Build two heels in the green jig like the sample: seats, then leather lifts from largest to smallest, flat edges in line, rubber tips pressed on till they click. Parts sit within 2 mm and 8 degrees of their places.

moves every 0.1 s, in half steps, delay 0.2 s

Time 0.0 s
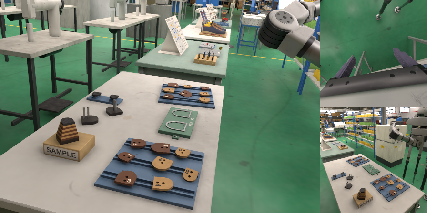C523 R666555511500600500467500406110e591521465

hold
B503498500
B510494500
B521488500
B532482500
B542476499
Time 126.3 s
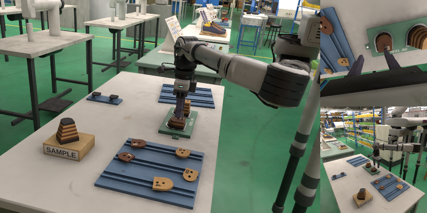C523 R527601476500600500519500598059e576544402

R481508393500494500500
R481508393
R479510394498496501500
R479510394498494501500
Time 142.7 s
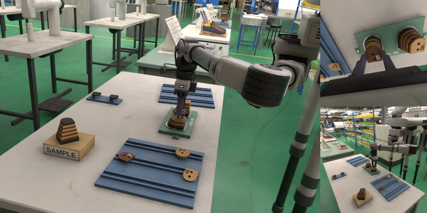C523 R530605489500600500523500597044e568547406

R500512500
R500512500
R500512500
R500512500
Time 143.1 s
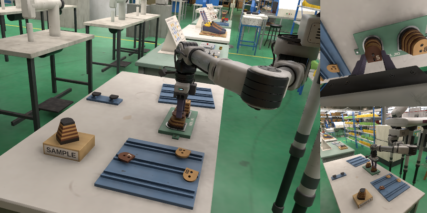C523 R530607489500600500523500597044e568548406

R500512500
R500508500
hold
hold
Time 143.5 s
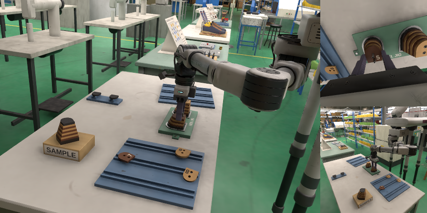C523 R530610489500600500523500597044e568549406

R500500500500500500510
hold
hold
hold
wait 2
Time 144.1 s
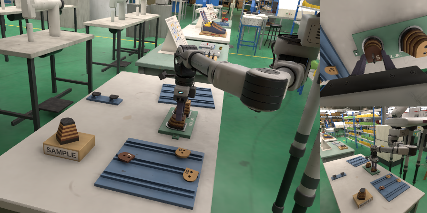C523 R530610489500600500523500597048e568549406

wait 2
R500488500
R501474497500496500500
R501460484500474500500
R501456466502450499500
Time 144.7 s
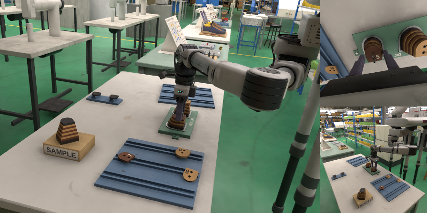C523 R530607489499600500522500598054e568548406

R500468435500430500500
R502486407499420498500e584494457
R503502391499416498500
R501510387500416500500
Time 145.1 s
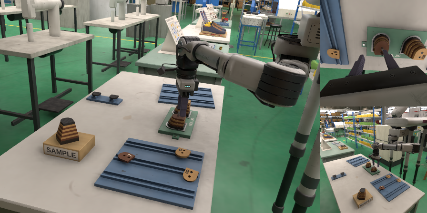C523 R530601476500600500478500597054e579544400

R501516387500418500500
R500520390500420500500
R500528399499426498500
R500532412499436498500
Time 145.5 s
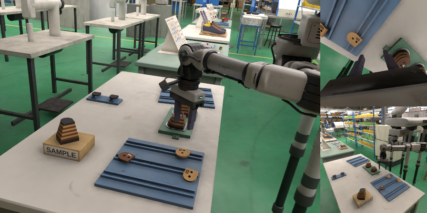C523 R530604453500600500427500568054e599545394

R500532444500458500500
R502528472498478501500
R500518491
hold
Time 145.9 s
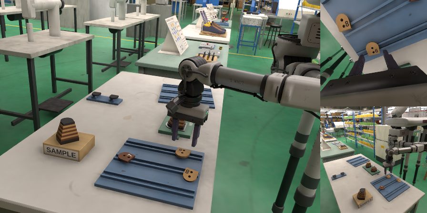C523 R530609441500600501409500542054e607547392

hold
hold
R500506500500500500500
R500514500
R498524501
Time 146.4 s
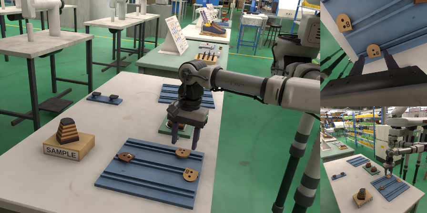C523 R530611440500600500409500540054e607548392

R498528501e499520498
R500524500e499522498
R500518500e500514500
R500510500
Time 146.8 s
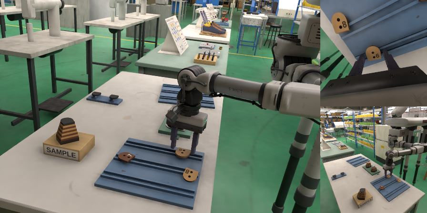C523 R530616440500600500409500540054e607551392

hold
hold
R500498500500500500479
R500500500
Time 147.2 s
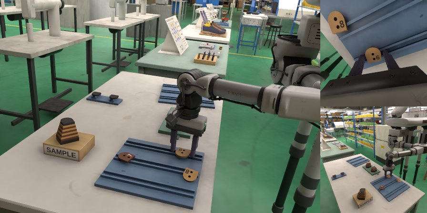C523 R530618440500600500409500540054e607552392

hold
hold
hold
hold
hold
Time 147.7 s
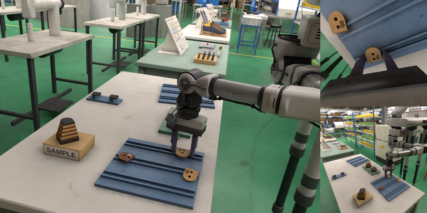C523 R530617440500600500409500540042e607552392

hold
R500488500
R500474500500502500500
R499454507500522500500
R501442520500544500500
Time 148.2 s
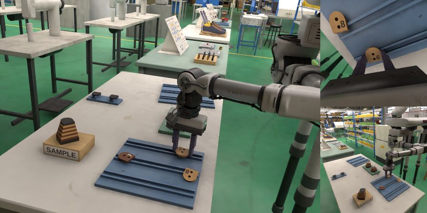C523 R530615440500600500409500541041e607550392

R500444552500562500500
R499458581500572500500
R499470599500578500500
R499474604500578500500
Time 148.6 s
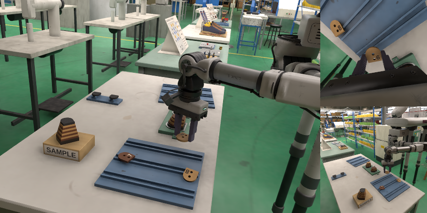C523 R530604450500600500432500573041e601545393

R498478606500576500500
R499480608502576499500e408502531
R500484606502576499500
R500490597502572499500
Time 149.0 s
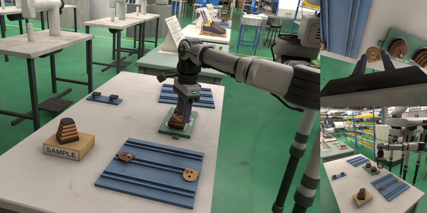C523 R530600472500600499480501598041e583543399

R500502574500554500500
R499514550501536502500
R499518525503518501500
R500516509
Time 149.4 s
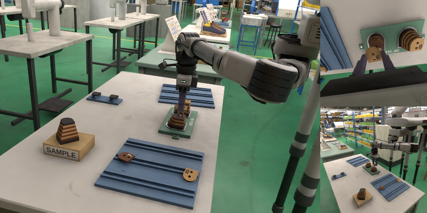C523 R530599487500600499518501598041e571543405

R500512500500500500500
R500508500
R500504500
hold
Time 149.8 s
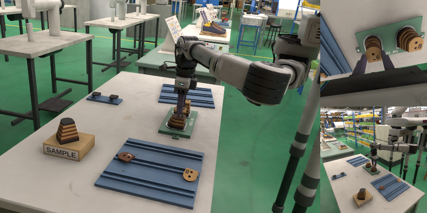C523 R530602489500600500523500597041e568545406

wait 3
R500502500
R500504500
R500508500
R500512500
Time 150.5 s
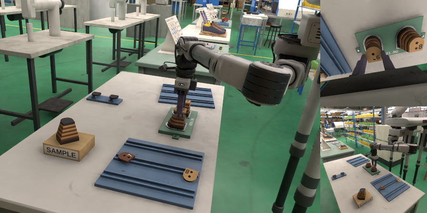C523 R530603489500600500523500597041e568546406

R500514500
R500512500
R500510500
R500512500
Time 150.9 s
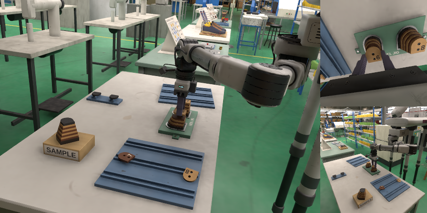C523 R530605489500600500523500597041e568546406

R500512500
R500512500
hold
hold
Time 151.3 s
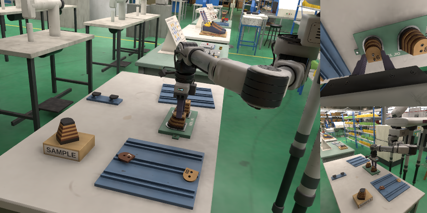C523 R530607489500600500523500597041e568548406

hold
R500500500500500500510
hold
hold
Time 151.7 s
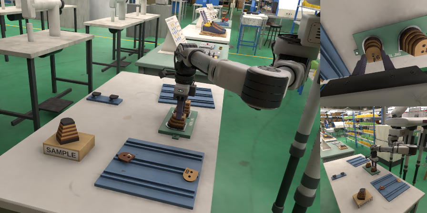C523 R530608489500600500523500597041e568548406

hold
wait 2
R500488500
R498476496
R486466480500504500500
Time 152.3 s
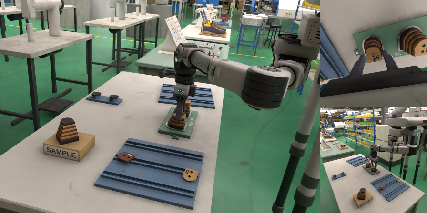C523 R530608489500600500523500597051e568548406

R473464460500508500500
R454474436500510500500
R442490417500512500500
R436502409500512500500
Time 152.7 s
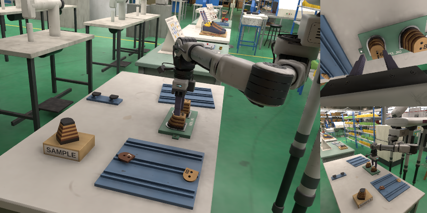C523 R526601483500600500527500596051e572545404

R435508408500512500500e526518485
R436510409500512500500e520520487
R436512409500512500500
R436514409498512501500
